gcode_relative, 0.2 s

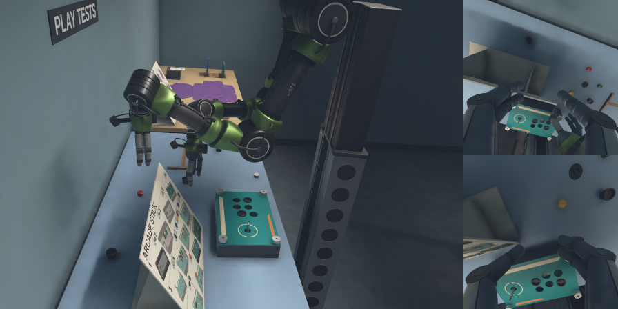R 412 130 161, -1 0 -100, -9 -100 0, 52, tips 0 -35 145, 12 35 146, -12 34 147. L 544 290 317, 0 0 -100, 34 -94 0, 52, tips 0 35 145, 12 -34 147, -12 -34 147. Base. Camera 277 1205 820, 1 -89 -46, -100 -5 8

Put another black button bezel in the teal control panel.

T1 G91 G1 X0.0 Y0.0 Z0.0 A0.0 B0.0 C0.0 S52.6
T2 G91 G1 X0.0 Y0.0 Z0.0 A0.0 B0.0 C0.0 S52.2
M100 (base) 34.0 23.3 -4.4
